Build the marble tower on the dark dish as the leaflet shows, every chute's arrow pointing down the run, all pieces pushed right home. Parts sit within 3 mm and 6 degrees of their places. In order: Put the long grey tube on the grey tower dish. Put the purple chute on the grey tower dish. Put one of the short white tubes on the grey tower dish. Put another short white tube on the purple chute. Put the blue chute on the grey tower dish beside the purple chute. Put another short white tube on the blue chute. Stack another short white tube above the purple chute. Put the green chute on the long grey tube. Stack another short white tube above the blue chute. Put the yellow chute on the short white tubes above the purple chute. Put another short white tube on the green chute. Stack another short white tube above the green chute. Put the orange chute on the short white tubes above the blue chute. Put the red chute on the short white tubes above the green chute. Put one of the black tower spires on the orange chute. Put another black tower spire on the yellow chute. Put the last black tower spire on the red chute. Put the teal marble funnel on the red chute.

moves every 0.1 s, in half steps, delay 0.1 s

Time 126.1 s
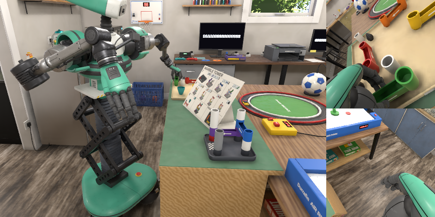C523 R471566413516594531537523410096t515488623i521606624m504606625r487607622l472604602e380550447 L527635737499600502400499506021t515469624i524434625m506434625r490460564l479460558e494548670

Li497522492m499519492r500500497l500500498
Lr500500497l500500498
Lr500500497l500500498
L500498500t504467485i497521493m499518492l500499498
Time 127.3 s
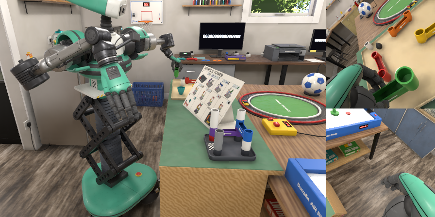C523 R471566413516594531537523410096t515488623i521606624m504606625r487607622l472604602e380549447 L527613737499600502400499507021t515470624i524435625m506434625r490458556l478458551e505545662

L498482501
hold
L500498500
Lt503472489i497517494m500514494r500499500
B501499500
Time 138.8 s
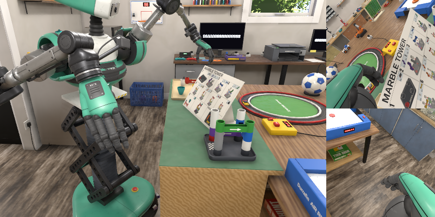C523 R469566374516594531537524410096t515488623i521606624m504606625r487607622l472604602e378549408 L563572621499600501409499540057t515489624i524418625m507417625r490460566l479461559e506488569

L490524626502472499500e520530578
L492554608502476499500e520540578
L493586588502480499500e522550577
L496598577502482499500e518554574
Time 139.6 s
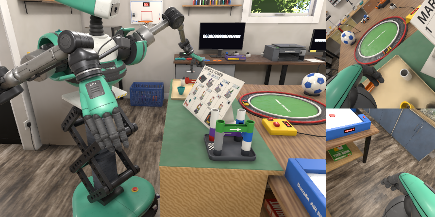C523 R469566375516594531537523410096t515488623i521606624m504606625r487607622l472604602e378549408 L560601659499600501401499513057t515489624i524418625m507417625r490460566l479461559e513509600

L500514507
hold
hold
L502500499500498500500
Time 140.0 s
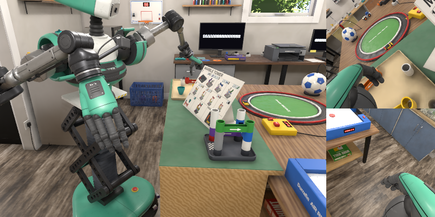C523 R469566374516594531537523410096t515488623i521606624m504606625r487607622l472604602e378550408 L560603660500600501401499512057t515489624i524418625m507417625r490460566l479461559e513510601

L501500502
hold
L499498503
L499498506501496502500
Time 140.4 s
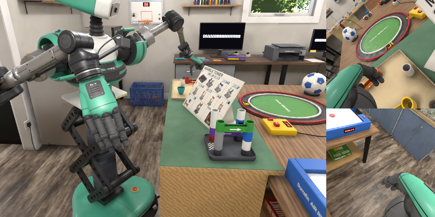C523 R469566375516594531537523410096t515488623i521606624m504606625r487607622l472604602e378550408 L560603661499600501401499511057t515489624i524418625m507417625r490460566l479461559e513510601

L497498509501494502500e507506493
L497496514503492501500e511508491
L496494519503488501500e514512488
L497492524503486501500e514514488
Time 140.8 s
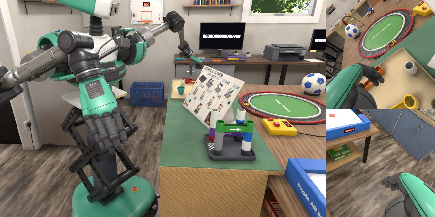C523 R469566375516594531537523410096t515488623i521606624m504606625r487607622l472604602e378549408 L559602664498600502400498504057t515489624i524418625m507417625r490460566l479461559e515512599

L499492527503486501500e516520487
L498490530503484501500e517526486
L498486533504482499500e518526483
L499484534506480498500e520530482
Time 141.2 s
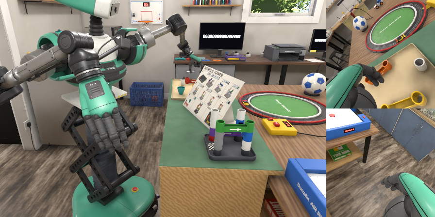C523 R469566375516594531537523410096t515488623i521606624m504606625r487607622l472604602e378550408 L559600670498600504400498492057t515489624i524418625m507417625r490460566l479461559e518517596

L501480535508480497500e522536478
L503478537509480496500e520538480
L507476536509480496500e518542481
L510474534508482495500e518550483
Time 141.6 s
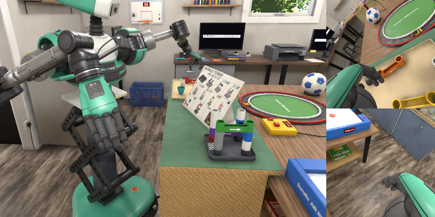C523 R469566375516594531537523410096t515488623i521606624m504606625r487607622l472604602e378549408 L560596678499599510403502477057t515489624i524418625m507417625r490460566l479461559e523525592

Re500500500 L512472533510484493500e515552486
L515472531511484491500e512556490
L519470526511486491500e509558489
L522470522509490492500e504560492
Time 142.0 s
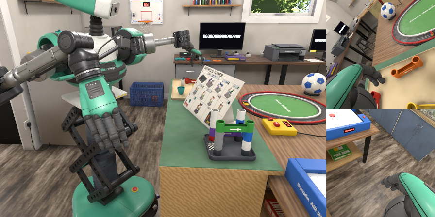C523 R469566375516594531537523410096t515488623i521606624m504606625r487607622l472604602e378549408 L563590685503598517406509466057t515489624i524418625m507417625r490460566l479461559e525538590

L525474517508492490500e501564497
L527478511508494490500e497566499
L529480505508496490500e492566503
L529486500506500491500e487566506
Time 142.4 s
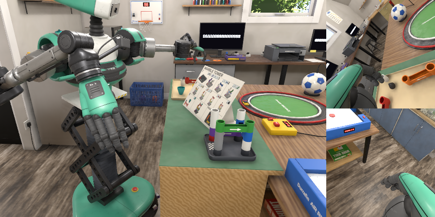C523 R469566375516594531537523410096t515488623i521606624m504606625r487607622l472604602e378549408 L569585688509597523409518462057t515489624i524418625m507417625r490460566l479461559e525552590

L528492496504502492500e483562511
L529498490501502494500e478562514
L529502486499504496500e474558519
L525510484498506497500e471556521
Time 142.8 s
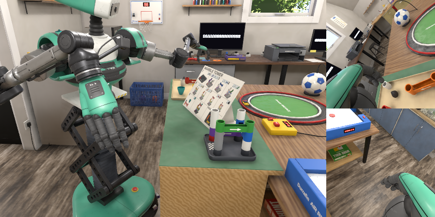C523 R469566375516594531537523410096t515488623i521606624m504606625r487607622l472604602e378549408 L576584686513596524409522464057t515489624i524418625m507417625r490460566l479461559e520565593

L521516481496508498500e469552523
L516520480494508499500e466546525
L512526478492508503500e464540526
L507530478491506504500e463536527
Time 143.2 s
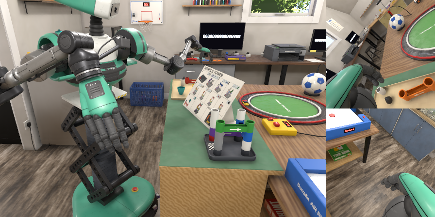C523 R469566374516594531537523410096t515488623i521606624m504606625r487607622l472604602e378549408 L579589681514597520407520468057t515489624i524418625m507417625r490460566l479461559e513575598

L503532479492506505500e463532527
L500532481490506507500e463526527
L495534482490504507500e464522526
L492532484490504507500e466520525
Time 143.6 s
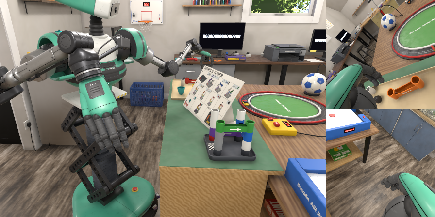C523 R469566375516594531537523410096t515488623i521606624m504606625r487607622l472604602e378549408 L579596677510599512405513470057t515489624i524418625m507417625r490460566l479461559e505582604

L488530486491504508500e468514524
L488528489491502508500e472510523
L487524492491500508500e474508519
L486524493493500507500e476506518
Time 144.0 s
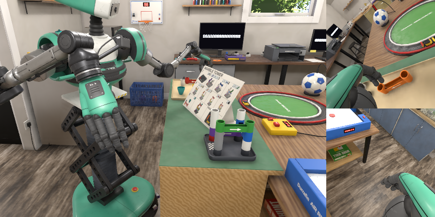C523 R469566375516594531537523410096t515488623i521606624m504606625r487607622l472604602e378549408 L576602674504600506404505471057t515489624i524418625m507417625r490460566l479461559e498584609

L488518493493500504500e479504516
L489514495493500504500e484502513
L491514497496500505500e489502509
L493508497498500504500e493500507
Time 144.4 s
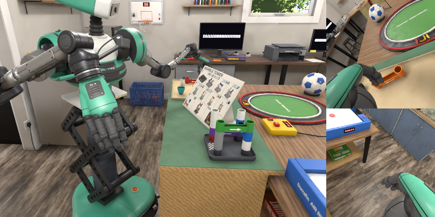C523 R469566375516594531537523410096t515488623i521606624m504606625r487607622l472604602e378549408 L573606673500600502404501471057t515489624i524418625m507417625r490460566l479461559e495585612

hold
hold
L500500500
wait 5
B498502500
B496507500
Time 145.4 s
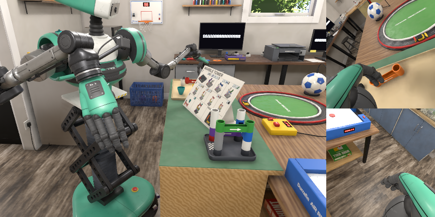C523 R469566375516594531537523410096t515488623i521606624m504606625r487607622l472604602e378549409 L573607673499600501404500471057t515489624i524418625m507417625r490460566l479461559e494585612

B493512500
L501504504 B489516500
B486520500
B484524500
